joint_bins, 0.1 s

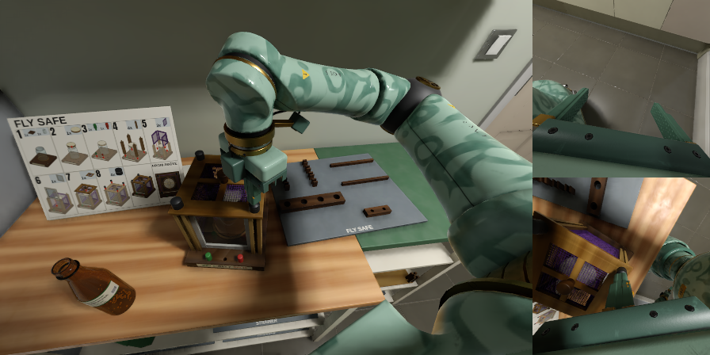R joints 97 36 -73 123 -130 131 115, 381 -127 1059, 0 0 -100, -97 -26 0, 0. L joints -5 25 -55 39 70 -63 17, -97 336 468, -71 -1 -71, 12 98 -13, 110. Torso joints 312. Base. Head -27 44. Camera 149 -37 1352, 64 -32 -70, -45 -89 0

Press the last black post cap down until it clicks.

128 128 128 128 128 128 128 1 128 128 128 128 128 128 128 255 128 128 128 128 128 128
